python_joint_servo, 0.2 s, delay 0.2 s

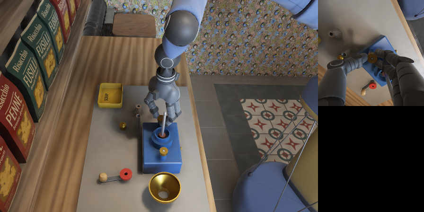R joints 116 37 -117 104 -74 17 32, 772 -226 131, 1 0 -100, -52 85 0, 16, tips 0 -19 176, 15 18 177, -15 19 177. Torso joints 592. Camera 1049 344 843, -29 -63 -72, -93 36 7
arm.servo_j([2.025, 0.650, -2.047, 1.811, -1.298, 0.293, 0.566])
arm.gripper.move(0.016)
arm.move_thumb(0.000, -0.019, 0.176)
arm.move_index(0.015, 0.018, 0.177)
arm.move_middle(-0.015, 0.019, 0.177)
torso.move(0.592)

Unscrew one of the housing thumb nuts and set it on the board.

arm.servo_j([2.075, 0.628, -2.121, 1.816, -1.235, 0.322, -0.222])
arm.gripper.move(0.000)
arm.move_thumb(0.000, 0.004, 0.165)
arm.move_index(0.015, 0.001, 0.170)
arm.move_middle(-0.015, 0.001, 0.170)
